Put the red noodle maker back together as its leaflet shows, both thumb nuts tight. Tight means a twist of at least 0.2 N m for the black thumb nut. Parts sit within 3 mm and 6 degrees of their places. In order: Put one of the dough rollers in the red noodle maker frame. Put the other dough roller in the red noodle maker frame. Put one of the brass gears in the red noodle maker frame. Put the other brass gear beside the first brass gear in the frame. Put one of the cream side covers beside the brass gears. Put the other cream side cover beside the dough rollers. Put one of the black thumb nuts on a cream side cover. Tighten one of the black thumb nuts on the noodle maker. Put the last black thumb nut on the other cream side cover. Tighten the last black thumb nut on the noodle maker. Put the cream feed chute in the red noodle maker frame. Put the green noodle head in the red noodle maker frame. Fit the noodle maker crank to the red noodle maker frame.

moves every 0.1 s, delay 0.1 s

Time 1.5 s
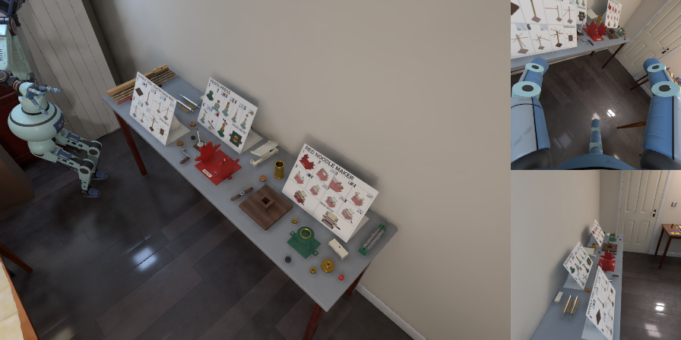C549 R216764613590536475474498404142t500418647i571541647m429541647e140705706

hold
R503500503499498501500
R508499508498495502500
R516497516497490505500
R523496525495485508500t500501500i499500500m501500500
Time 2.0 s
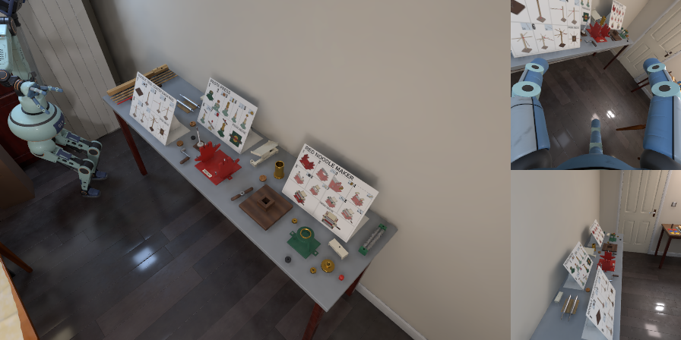C549 R218763616590538479479496402142t500418647i571541647m429541647e140705706

R529496533492479510500t500512500i490494500m510494500
R533494538489475513500
R533494538487473514500t500511500i491495500m509495500
R532495537485472515500t500507499i491495499m509495499
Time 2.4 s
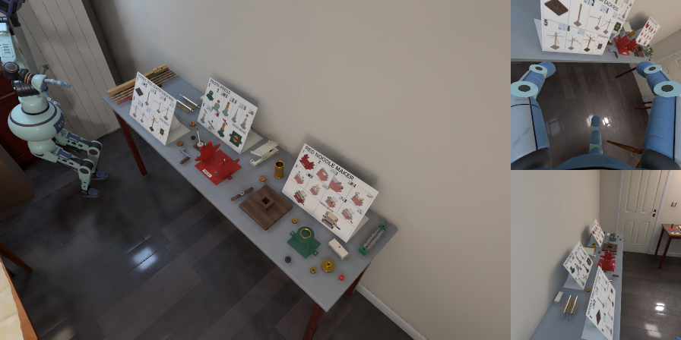C549 R232761632585552502514481403126t500429647i562535647m438535647e138705705

R532495536484473515500t500506500i491495500m509495500
R532494536482473514500t500505500i491495500m509495500
R531495535481473513500t500506500i490494500m510494500
R532495536479473512500t500507500i490494500m510494500
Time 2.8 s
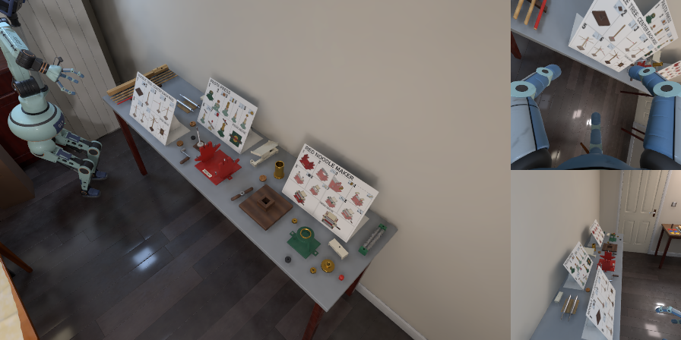C549 R247760650564574518561464429104t500437647i550529647m450529647e141704696

R534495537478475510500t500508500i490494500m510494500
R535494539478476509500t500508500i490494500m510494500
R537494541477477507500t500508500i490494500m510494500
R538494542478479504500t500508500i490494500m510494500
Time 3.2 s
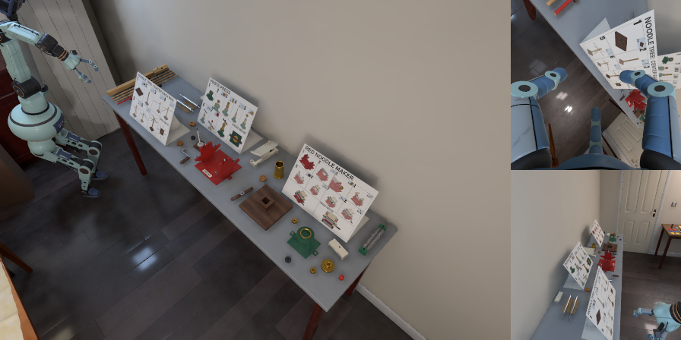C549 R260758665549587512584458465082t500446647i540523647m460523647e147705692

R536494541481481502500t500508500i490494500m510494500
R531494537485485500500t500511500i495497500m505497500
R523495528489490499500t500512500i496498500m504498500
R515497520493493499500t500512500
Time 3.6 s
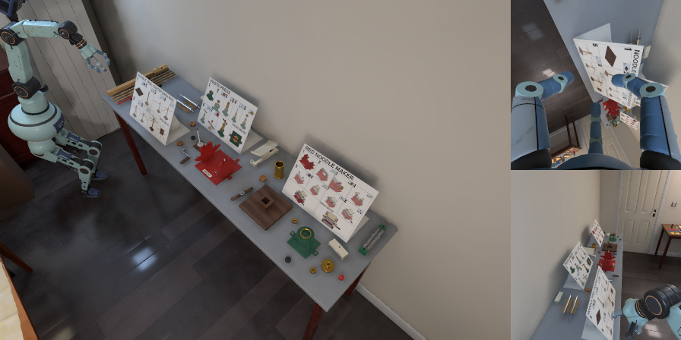C549 R274755682544590499590456500060t500457647i531518647m469517647e159709691

R509499511497496499500t500503499i493496498m507496498
Rt500509497i485491495m515491495
Rt500504499i495497499m505497499
Rt500509499i493496498m507496498
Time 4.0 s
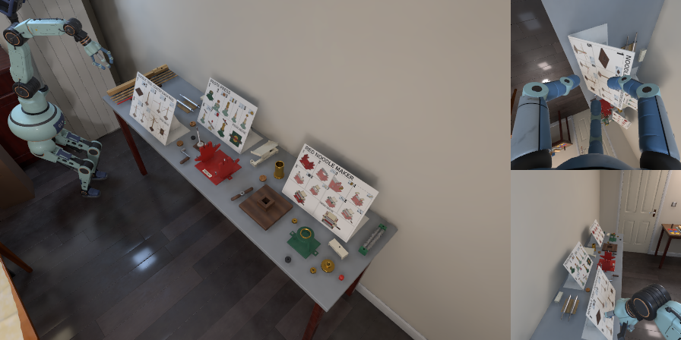C549 R278755686545589497589455507039t500467645i521512644m479512644e163710692

Rt500498502i509505503m491505503
B501499501
Rt500496501 B502497502
B504495504
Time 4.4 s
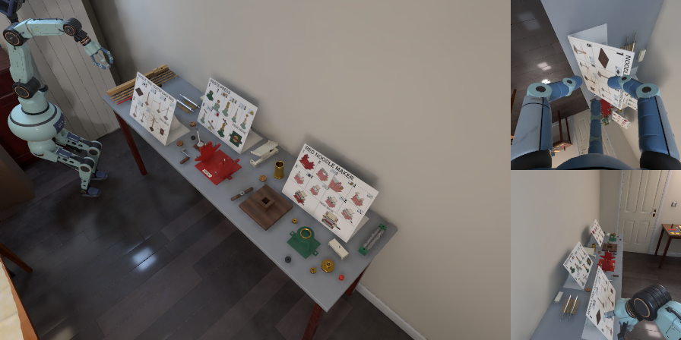C549 R278755686545589498589455507048t500467647i527516647m473516647e163710691

Ri501501500m499501500 B506492507
B507490509
B509487511
B511484513
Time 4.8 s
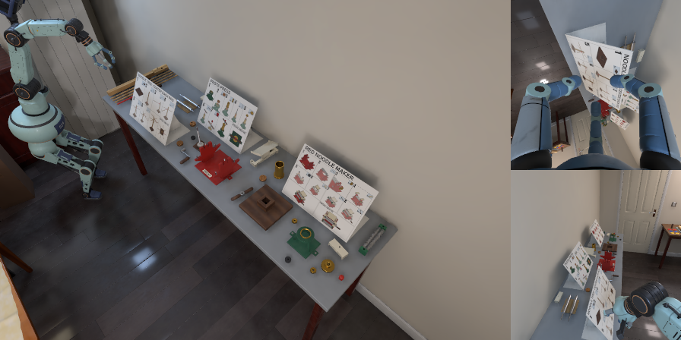C549 R281755686545589499589455509050t500467646i528516647m472516647e166710688

B514482515
B515480517
B517478519
B518476521
